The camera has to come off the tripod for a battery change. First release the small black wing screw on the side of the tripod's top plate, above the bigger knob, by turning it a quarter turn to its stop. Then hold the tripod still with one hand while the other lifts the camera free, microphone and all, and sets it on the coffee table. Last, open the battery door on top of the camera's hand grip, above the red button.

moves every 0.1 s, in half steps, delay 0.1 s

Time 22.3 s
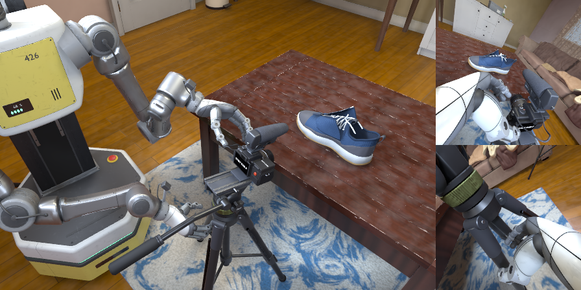C543 R483734416562550561549536421052t513517634i525584635m507585635r489585632e353695395 L508662430540549423417484447065t512490634i525409635m506408635r489408631e435705496

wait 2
R506508503t501503500i500497500m500497500r500496500e498500497 L504508495t501497500i500503500m500503500r500503500
R510512508t501507500i500494500m500493500r500493500e503496498 L507512489t501495500i500505500m500505500r500505500
R514516513500502500500t502510500i500491500m500490500r500490500e507496500 L509516483i500505500m500505500r500505500
R515516514t502511500i500490500m500489500r500490500e510496506 L509518481t501496500i500505500m500505500r500505500
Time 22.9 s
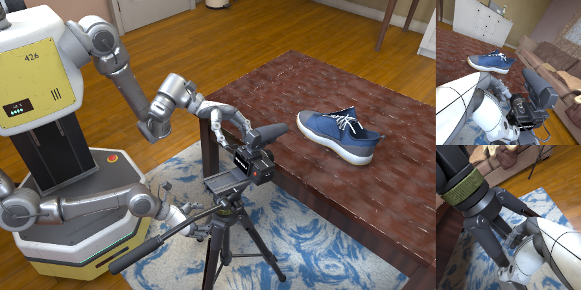C543 R483734416562550561549537421045t514520634i525581635m507581635r489581632e354694395 L509663429540549423417484447060t512487634i525411635m506411635r489411631e435705495

R518518515t502510500i500490500m500495500r500494500e511496507 L513520479t501496500i500505500m500505500r500505500
R518518515t500502500i500495500m500495500r500495500e512496509 L513518479t501496500i500505500m500505500r500505500
R515516514500502500500t500502501i500500499m500496500e510496506 L511518482498500501500t501496500i500505500m500505500r500505500
R513512514t500504499i500494498m500498499r500496500e508496502 L508514486t501496500i500505500m500505500r500505500
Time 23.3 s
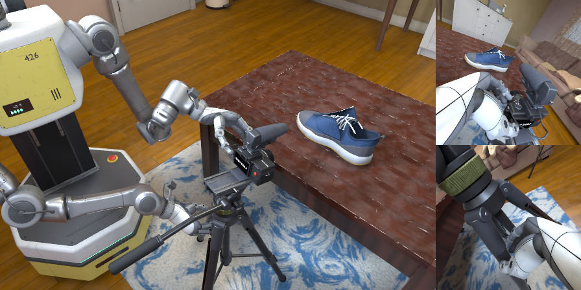C543 R487737419562550560548536420025t515531634i525573636m506572636r489571632e358693397 L511666425540549423417484447048t513482634i525418635m506418635r489417631e434705494

Rt502523492i498484495m500494497r500496500 L505510493t501496500i500505500m500505500r500505500
Rt505541480i497474491m499487494 L504506495t501496500i500505500m500505500r500505500
Rt507548473i496469488m499483493 L503506498t501496500i501500500m500501500r500505500
Rt507547473i497468487m499482493 Lt499500500i500501500r500505500
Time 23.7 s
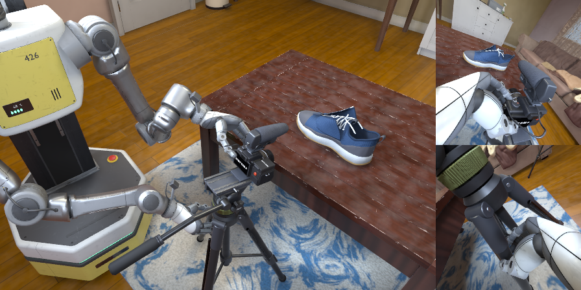C543 R488738420563550560547536420022t516533633i525572635m506572635r489567632e360692398 L511667423540549422417483447038t514478634i525423636m506423636r489423631e434705493

Rt506546474m500481492r500499500 Lt502476494i499514497m500507498r500503499
Rt505540479i491473488m500485494r500492497 Lt505454481i497527491m500515495r500507498
Rt503533485i497475491m500487496r500492497 L502498499t509441467i496535485m499520492r500510497
R504504502t502526490i498480493m500489497r500494498 L504490500t509442467m499519492
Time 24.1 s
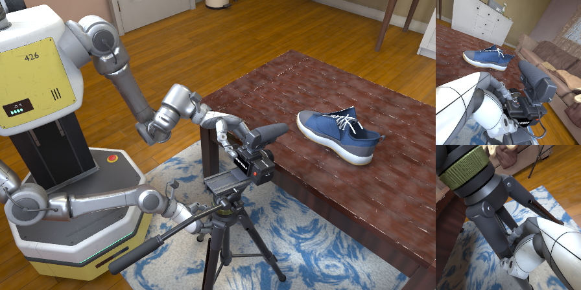C543 R488738421563550560548536420021t516534633i525572636m506572635r489566632e360692398 L512667423540549422417483447034t514475634i525425635m507424635r489425631e434705493

Rt501519494i497484495m500492498r500496499 L505478501t509441466i495537484m499521492
Rt501515495i498487496m500493498r500497499 L506468503t510439464i491537484m499523492
Rt500513496i498489497m500494499r500498499 L506466506t510438463i492538483m499524491
Rt501516495i498487496m500492498 L505470504t510438463i496540482
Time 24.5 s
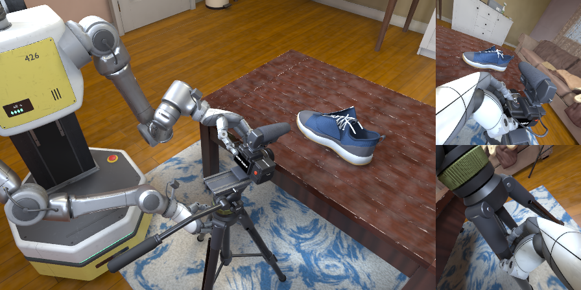C543 R488738421563550560548536420023t516533634i525571636m506571635r489565631e360692398 L512664423539550423417483447033t514475634i525425636m505426635r488426631e437704490

Rt502524492i498483495m500490497r500498499 L505470504t510438463
Rt501522493i498485495m500491497 L504478502t510437463
Rt501522493i498485495r500499500 L503488501t510437463
Rt501522493m500492497 Lt510437463
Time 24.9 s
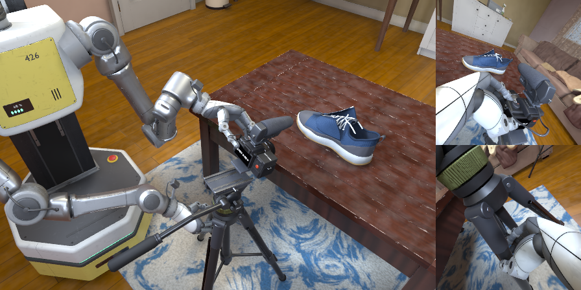C543 R488738421563550560548536420022t516532634i525570636m507571635r488564631e360692398 L513658424539550423417483447033t514476634i525426636m504426635r488427631e441702487

Rt501521493i498486495 Lt510437462
Rt501521493 Lt510437462
Rt501523492i498485495 L502502503498500497500t510437462
Rt502527490i498483494m500491497 L503502510t510437462
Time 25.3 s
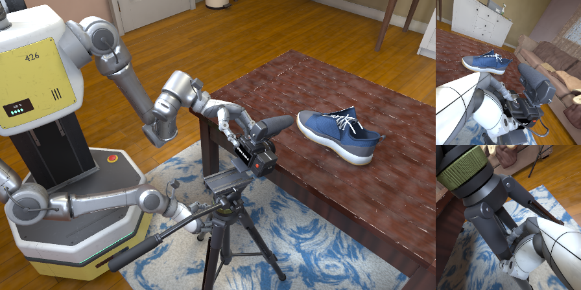C543 R488738421563550560548536420023t516532634i525570636m507570635r488563631e360692398 L513657424539550423417483447033t514476634i525426636m504426635r489427631e442702487

Rt503531488i497480493m499490496 L505506520t510437462
Rt502531488 L507510540500500496500t510437462e491506540
Rt502530488i497481493 L510516561500498493500t510437462e482508564
Rt502528489 L513520582499498491500t510437462e468508584
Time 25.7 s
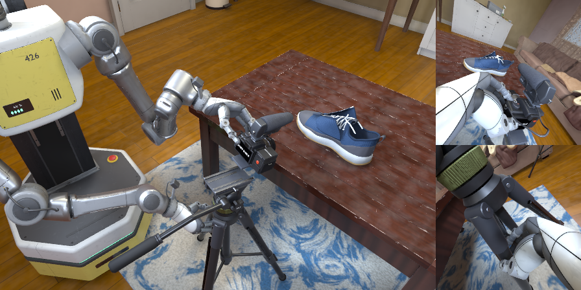C543 R488738421563550560548536420022t516532634i524570636m506570635r488564631e360692398 L514659430540549423417485447033t514476634i525426636m504426635r489427631e440703491

Rt502526491i498482494m500491497 L514524596499498491500t510437462e456506595
Rt501525491i499483494 L514526603499500491500t510437462e446500601
Rt501524492i499484495m500492497 L516526607499500491500t510437462
Rt501522493i498485495 L516526607501498490500t510437462
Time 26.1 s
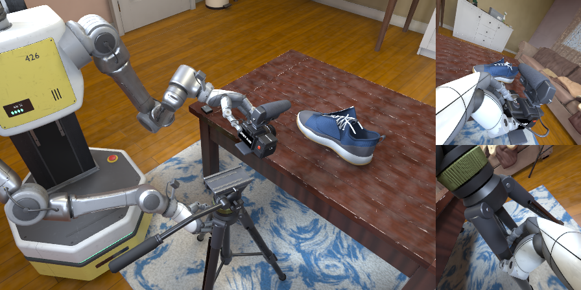C543 R488738421563550560548536420022t516532634i525570636m506570635r488564631e360692398 L517663449543547423416489446033t514476634i525426636m504426635r489427631e432704511

Rt500521493r500501500 L515526605501498490500t510437462
Rt499513496i499490496m500495498 L517526604501498490500t510437462
Rt499515496i499489497r500499500 L516526607499498491500t510437462e432476586
Rt500519494i499487496m500494498 L516526607499498491500t510437462e432472581
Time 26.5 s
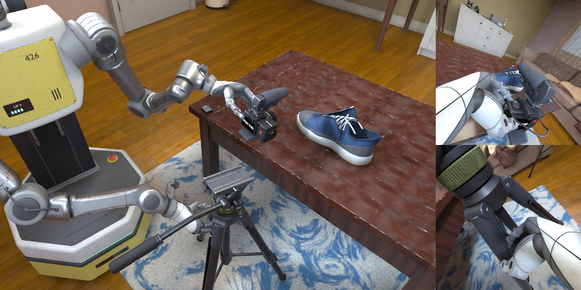C543 R488738421563550560548536420023t515531634i525570635m506570635r488564631e360692398 L520669471546546424416495446033t514476634i525426636m504426635r489427631e419701530

Rt501527490i498483494m500492497r500497499 L514526603501498490500t510437462e433468572
Rt501528490i498482494m500491497r500499500 L515532600501498490500t510437462
Rt501529490r500497499 L513536594499498491500t510437462
Rt501529490i498481494m500490497 L511546579500498493500t510437462
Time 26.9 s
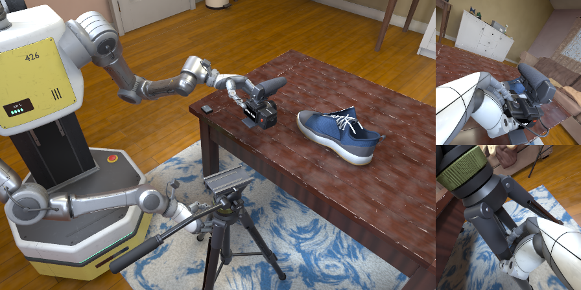C543 R488738421563550560548536420022t515532634i525570635m506570635r488563631e360692398 L523674493549544424416500446033t514476634i525426636m504427635r489427631e407695546

Rt501528490i497482494m500491497 L509554559t510437462
Rt501524491i497484494m500492497r500499499 L507562535500498496500t510437462
Rt500520494i498486496m500493498r500499500 L504564514t510437462
Rt499517495i499488496m500494498 L501556502t510437462
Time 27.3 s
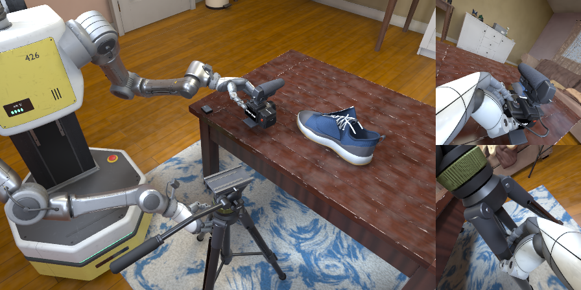C543 R488738421563550560548536420023t515532634i524570636m506570635r488563630e360692398 L524686504551543425416503445033t514476634i525426636m504427635r489427631e399692550

Rt499516495 L502544499t510437462
Rt499514496i499490497m500495498r500501500 L502530499t510437462
Rt499514496 L500522500t510437462
Rt499517495i499489496 L500514500t510437462
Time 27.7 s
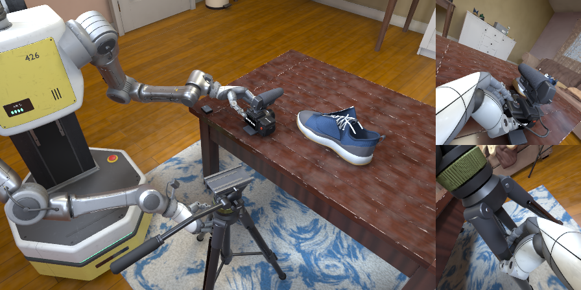C543 R488738421563550560548536420023t515531634i525570636m507570635r488563631e360692398 L525694503551543425417503445033t514476634i525426636m504427635r489427630e396694546

Rt500520494i498487496m500494498r500499500 L500512500t510437462
Rt500521494 Lt510437462
Rt500523492i498485495m500493497r500498499 Lt510437462
Rt500523492r500499500 Lt510437462
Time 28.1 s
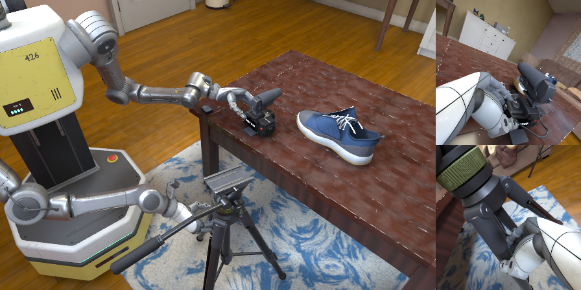C543 R488738421563550560548536420023t515531634i525570635m507570635r488562631e360692398 L524695503551542425417503445033t514476634i525426636m504426635r489427631e395695545

Rt500523492 L503504501t510437462
Rt500525491i498483494m500492497 L501502502499500498500t510437462
Rt500525491 Lt510437462
Rt500525491r501500500 Lt510437462
Rt500525491m499492497 L502502499t510437462
Rt500526491 Lt510437462
Rt500525491r500498499 L502502499500500500500t510437462e499484526
Rt500524492i499484495 Lt510437462e504464555
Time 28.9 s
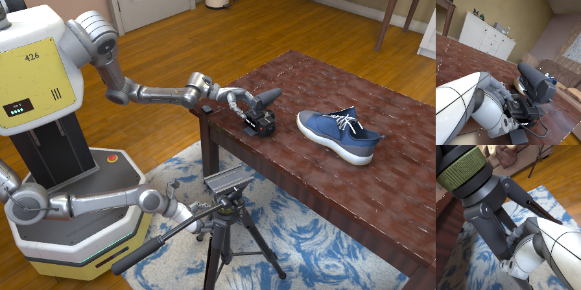C543 R488738421563550560548536420022t515532634i524570635m507570635r489563631e360692398 L524695504551542425417503445033t514476634i525426636m504426635r489427631e394695545

Rt500523493i499485495 Lt510437462i496538482e507454568
Rt500522493m500493498 L500502500498500501500t510437462e510452564
Rt500521493 Lt510437462e512452560
Rt499520494i498486496 Lt510437462e513452555
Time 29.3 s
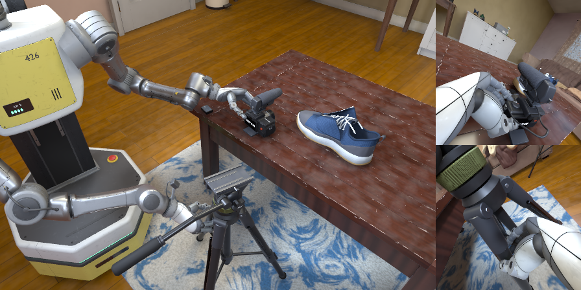C543 R488738421563550560548536420023t515531634i525570636m506570635r489563631e360692398 L524695504551542425417503444033t514476634i525426636m504427635r489427631e397687556

Rt499512497i499492498m500496499r500499500 L502504499500500500500t505457484i497524492m501514496r500505499e512460544
R501502497t500502500i500499500m500499500r500499500e493500488 L502506499t501492498i500504499m500503499r500501500e502476524
Rt500499500i500501500m500501500r500501500e494498485 L503506501t500501500i500499500m499500500r500499500e495492507
Rr500502500 Lm500499500e491498501
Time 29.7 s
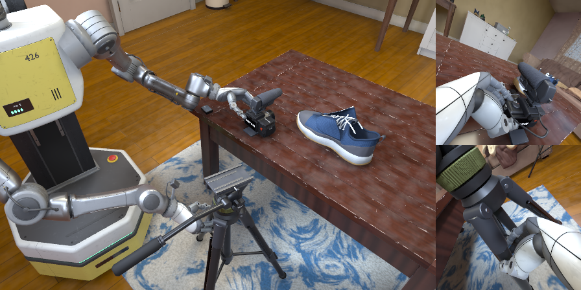C543 R488738421563550560548536420024t515530634i525571636m507571636r489562631e360692398 L524695503552542426417503444035t514477634i525425636m505426636r488426631e401680565

Rt500500499i500501499m500501499 Lt500499500r500499500
Ri500501500m500502500r500502500 Lt500499500i500499500m500499500r500499500
Rt500497500i500504500m500504500r500505500 Lt500502499i500496499m500496499r500496500
Rt499493500i500507500m500507500r500511500 Lt499505499i500493499m501492499r500492500
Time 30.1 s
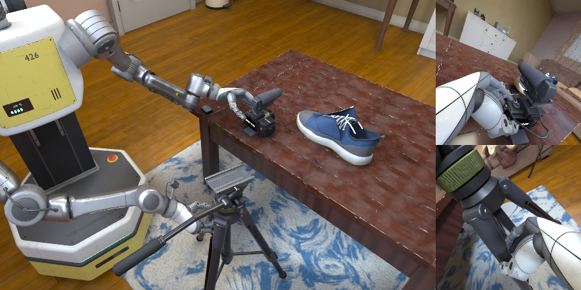C543 R488738421563550560548536420028t515529634i525573636m507573636r489565631e360691397 L524695503551542425417503444039t514479634i525423636m504424636r488425631e401680565

Rt498490500i500509500m500509500r500515501 Lt499507499i500492500m501490500r500490500
Rt498490500i500510500m500510500r500516501 Lt499506500i500491500m501490500r500489500
Rt498490500i500510500m500511500r500515500 Lt499506500i500491500m501490500r500489500
Rt498490500i499510500m500511500r500513500 Lt499507500i500490500m501490500r500489500
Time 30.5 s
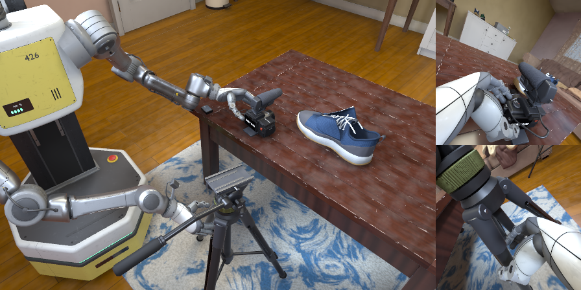C543 R488738421563550560548536420050t513518634i525584636m507584636r489583632e360691397 L524695504551542425417503444058t513486634i525413635m505412635r488412631e401680565

Rt498490500i499511500m500511500r500511500 Lt499509500i500490500m501489500r500489500
Ri500507500m500507500r500507500 Lt498510500i500489500m500489500r500489500
Lt498510500i500489500m500489500r500489500
Lt498510500i500489500m500490500r500489500
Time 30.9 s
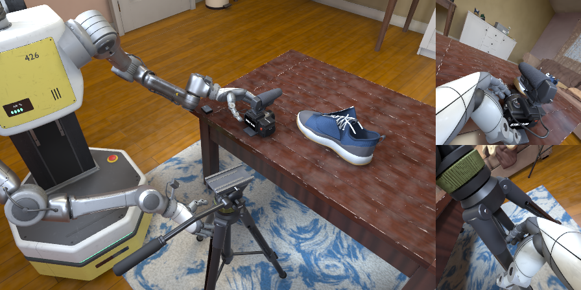C543 R488738421563550560548536420073t511507634i525596636m507596636r489596631e360691397 L524695504551542425417503444083t511498634i525399635m506398635r488397631e401680565

Lt498510499i499491499m500491500r500492500
Lt499507499
Li500498500
Lt500502500
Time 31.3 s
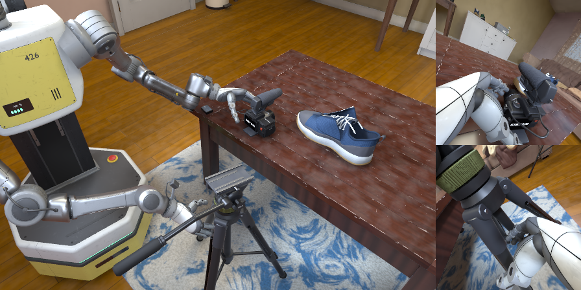C543 R488738421563550560548536420074t511506634i525596636m507596636r489596631e360691397 L524695504551542425417503444104t509509633i525388635m506387635r488387631e401680565

hold
hold
hold
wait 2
R502504499e495500487
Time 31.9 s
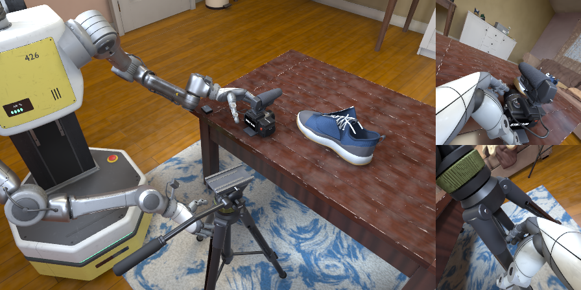C543 R488738421563550560548536420074t511506634i525596636m507596636r489596631e360691397 L524695504551542425417503444104t509510633i525388635m506387635r488387631e401680565

R499504498e495498480 L501504502
R498502497e494496478
R496500493e491494473 L501502502
R490494487e485496467 L499502503
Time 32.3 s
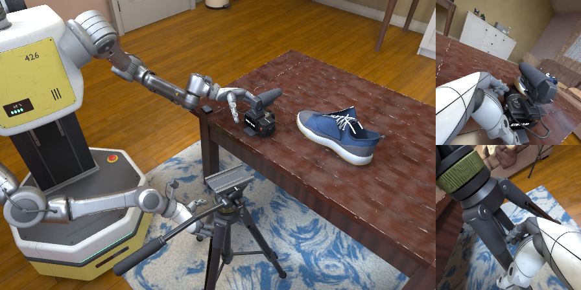C543 R488738421563550560548536420074t511506634i525596636m507596636r489596631e360691394 L524695504551542425417503444104t509510633i525388635m506387635r488387631e401680565

R483488482e474504467 L495500507
R474484476 L488494519
R470478473 L479486531
R463472473 L467476538504498500500
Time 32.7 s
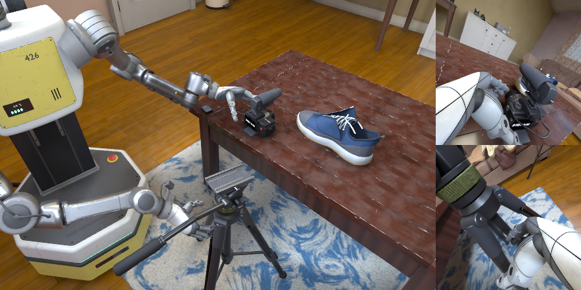C543 R484735417563550560547536420074t511506634i525596636m507596636r489596631e357690388 L523694506551542425417503444104t509510633i525388635m506387635r488387631e399678566

R456466472 L452470525510494494500
R448458475e445494442 L437466483524482486500
R446452478 L430466444535472477500e419568408
R447452480 L439468422542468473500e448574403
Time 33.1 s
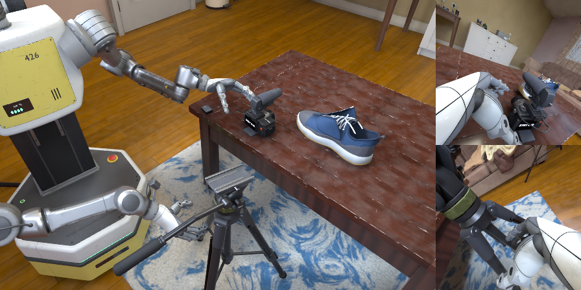C543 R474727411563550559547536420074t511506634i525596636m507596636r489596631e347690378 L513688510558546432421512440104t509510633i525388635m506387635r488387631e388677566

R453460483 L459474422544466472500e492560423
R468472489 L488482428544468472500e541548448
R483486494 L516488435542470473500e564548444
L539496445542470473500e572554428
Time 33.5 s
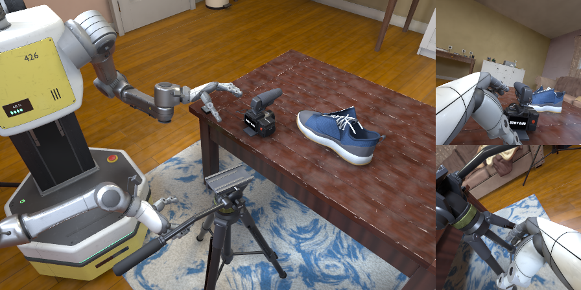C543 R465718408563550560547536420074t511506634i525596636m507596636r489596631e339688369 L505682496580549465442545432104t509510633i525388635m506387635r488387631e386690550

R500502500 L551498449540470474500e571552419
L558502452539470475500e576542423
L558500457537472476500e575530431
L556502461536474479500e572522442
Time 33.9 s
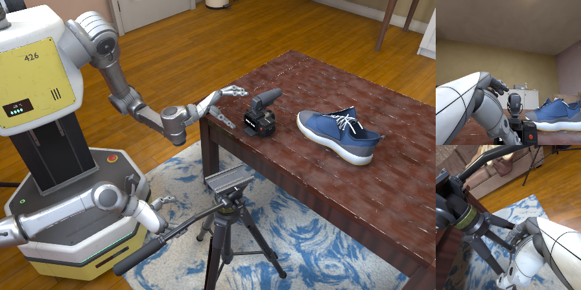C543 R464717408563550560547536420074t511506634i525596636m507596636r489596631e338688369 L514680487592538498468573440104t509510633i525388635m506387635r488387631e402701533

L547502466529478483500
L534502475521486488500
L521502488512492493500
hold
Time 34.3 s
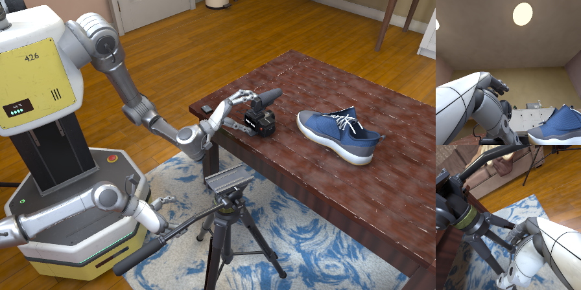C543 R464717408563550560548536420074t511506634i525596636m507596636r489596631e338688369 L524679481595523519488588454104t509510633i525388635m506387635r488387631e416704522

L503504498
hold
L502506499500500500500
hold
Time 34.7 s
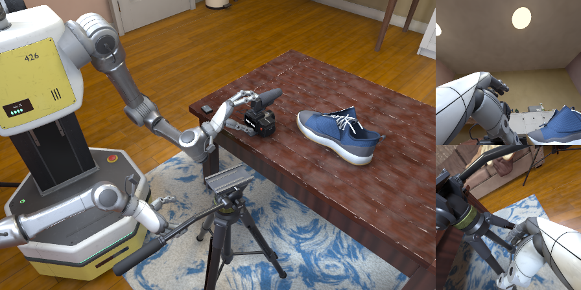C543 R464717408563550560548536420074t511506634i525596636m507596636r489596631e338688369 L524679481595522521490589456104t509510633i525388635m506387635r488387631e418705522

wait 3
L503504501
hold
L501504502
hold
hold
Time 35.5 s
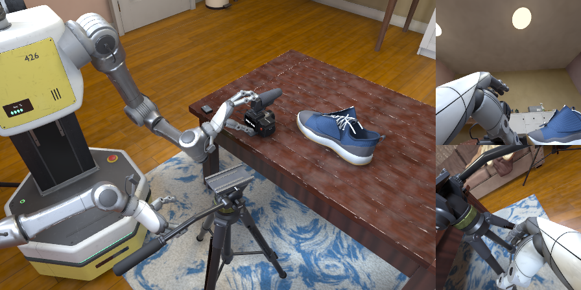C543 R464717408563550560548536420074t511506634i525596636m507596636r489596631e338688369 L524679481595522521490589456104t509510633i525388635m506387635r488387631e418704522

L510504506
L519506509
L526506513
L527506514
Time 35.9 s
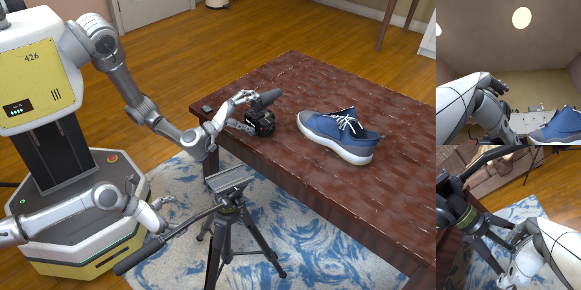C543 R464717408563550560548536420074t511506634i525596636m507596636r489596631e338688369 L526679482595522522490589456104t509510633i525388635m506387635r488387631e418704522

L529508518
L528508516
L521506513
L515506510
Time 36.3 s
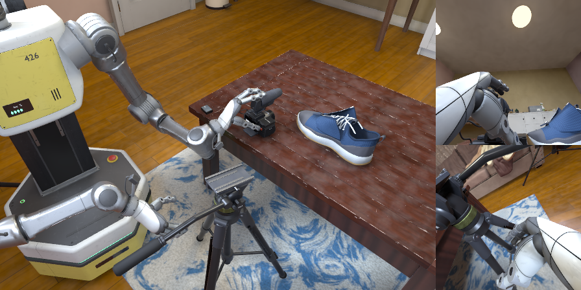C543 R464717408563550560548536420074t511506634i525596636m507596636r489596631e338688369 L532680485595522521490589456104t509510633i525388635m506387635r488387631e422703524

L511506507
L509506504
hold
L503504501
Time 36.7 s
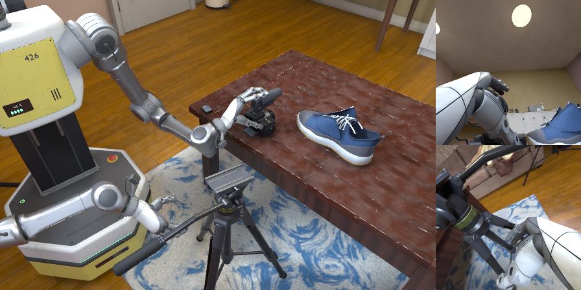C543 R464717408563550560548536420074t511506634i525596636m507596636r489596631e338688369 L534680487595522521490589456104t509510633i525388635m506387635r488387631e423703525

hold
hold
Lt501493501m500507500r500508500
Lt504476501m500523500r500520502
Lt506462501m500525500r500526502
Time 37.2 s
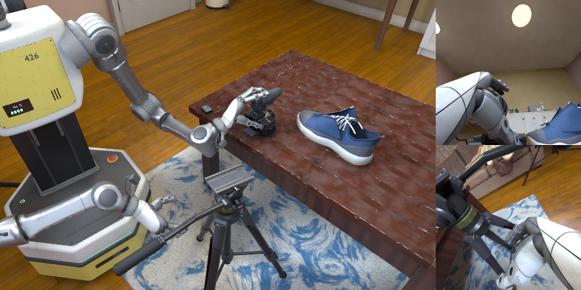C543 R464717408563550560548536420074t511506634i525596636m507596636r489596631e338688369 L534680487595522521490589456104t509509633i525388635m506389635r488389631e423703525

Lt509446494m500519500r501527501
Lt511443483m500523497r501527500
Lt504481495m499524496r500527499
Lt497513504m498526493r500527499
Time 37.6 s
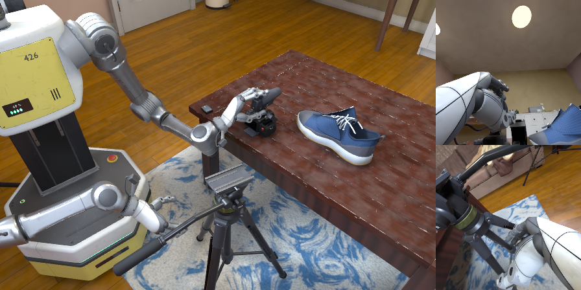C543 R464717408563550560548536420074t511506634i525596636m507596636r489596631e338688369 L534678487595521522490589456037t519451629i525388635m507408636r489398633e423702525

L503520498t495527510m497525493r499527498
Lt496519505m497525492r499527498
Lt498510502m497525492
L502524496m498525492r500527497
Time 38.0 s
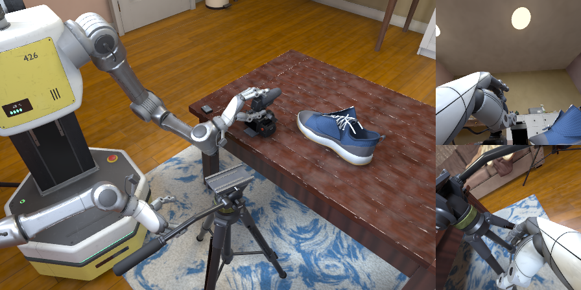C543 R463717408563550560548536420074t511506634i525596636m507596636r489596631e338688369 L534677487595520522491590458050t516467634i525388635m506413636r488403633e424702525

hold
Lt498514500m499507498r500507501
Lm499481501r499489501
Lm498472500r499483498
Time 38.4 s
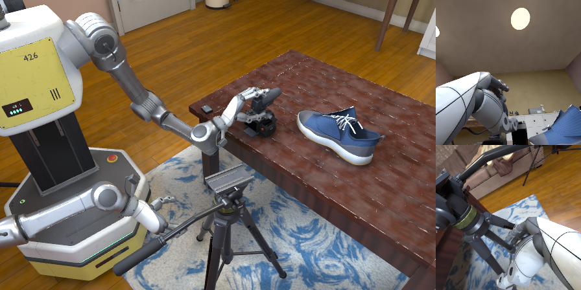C543 R463717408563550560548536420074t511506634i525596636m507596636r489596631e338688369 L534678487595520522490590458063t514478634i525388635m506410636r487400633e424702526

Lm497472497r499481496
Lm498472493r499481494
R502502499 L500502500m501492498r500493498
Lm503505502r502504501
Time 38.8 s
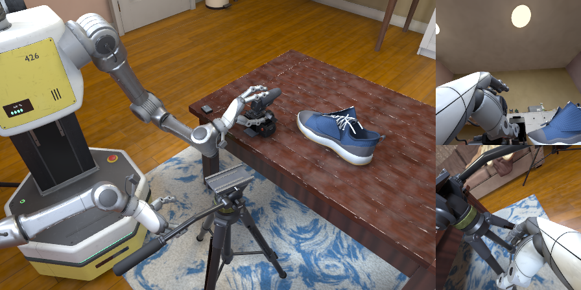C543 R464717408563550560548536420074t511506634i525596636m507596636r489596631e338688369 L534680487595521522490589456088t513484634i525388635m503373632r486374628e423703525

Lm503511503r502509502
hold
hold
Lm500501500
hold
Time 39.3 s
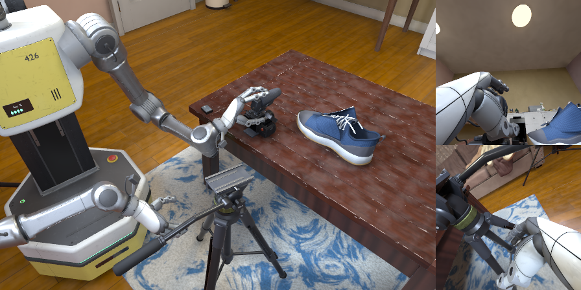C543 R464717408563550560548536420074t511506634i525596636m507596636r489596631e338688368 L534680487595522521490589456083t513484634i525388635m506383635r488383630e423703525

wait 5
L505498493499496503500
L510490489500492507500
L518482492500484512500
L523478500499478514500
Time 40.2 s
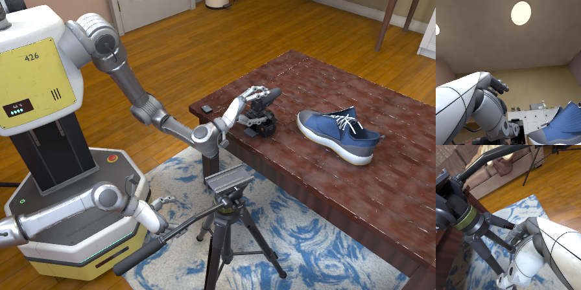C543 R464717408563550560548536420074t511506634i525596636m507596636r489596631e338688368 L535678486594525525489589455083t513484634i525388635m506383635r488383630e424703522

L527478507500476516500
L529480513500476516500
L531486517500476516500
L533490518499476514500
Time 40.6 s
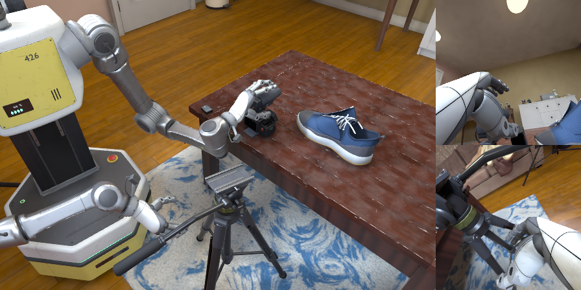C543 R464717408563550560548536420074t511506634i525596636m507596636r489596631e338688368 L540673489585535540487587453083t513484634i525388635m506383635r488383630e430705510

L534496519499476514500
L535500521499478514500
L536506523500484512500
L535512524501488509500
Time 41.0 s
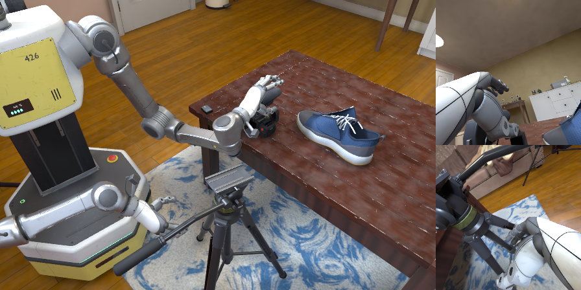C543 R464717408563550560548536420074t511506634i525596636m507596636r489596631e338688369 L546672493573543553486585450082t513484634i525388635m506383635r488383630e438703500

L527514519
L519512512
L511500507
L505486501
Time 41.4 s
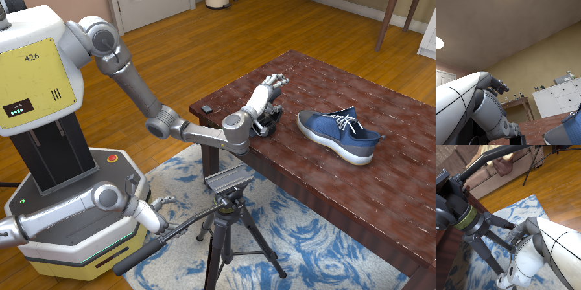C543 R464717408563550560548536420074t511506634i525596636m507596636r489596631e338688369 L551674497570545556485585450082t513484634i525388635m506383635r488383630e443702499

L494476490
L483474480
L480480477
L484490481
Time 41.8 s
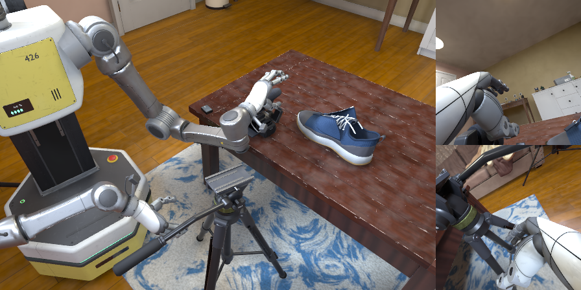C543 R464717408563550560548536420074t511506634i525596636m507596636r489596631e338688368 L549668495570545556485585450082t513484634i525388635m506383635r488383630e443702498

L492498491
hold
L502504499
hold
Lt498513500i500509501m500518500r501515502
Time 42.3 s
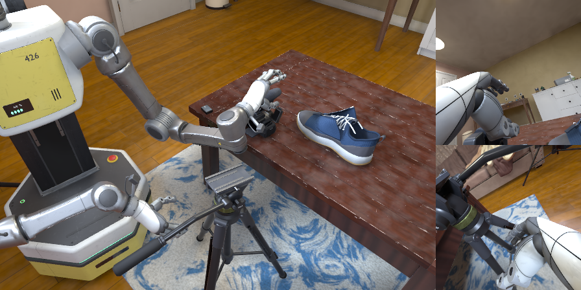C543 R464717408563550560548536420074t511506634i525596636m507596636r489596631e338688369 L547667493570545556485585450082t513484634i525388635m506383635r488383630e443702496

L501498497t497516500i500510501m500514501r501512501
L496488493t497517500i500503500m500506500r501506500
L488470488t498513499i500494499m500494500r500495499e506496494
L484456484t498510499i500491499m500491500r500492500
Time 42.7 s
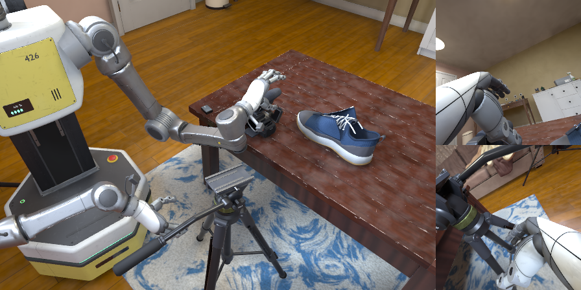C543 R464717408563550560548536420074t511506634i525596636m507596636r489596631e338688369 L546665492570545556485585450090t510502634i525395636m506396635r489394631e443702495

L480444482m500493500
L476440479
L477442481
L480448482
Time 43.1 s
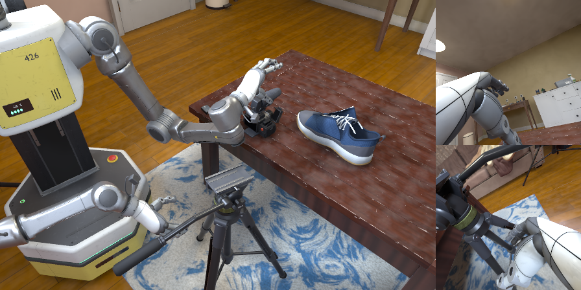C543 R464717408563550560548536420074t511506634i525596636m507596636r489596631e338688369 L541652488570545556485585450104t509510633i525387635m506387635r489387631e445701492

L487464486
L492480491
L498494497
hold
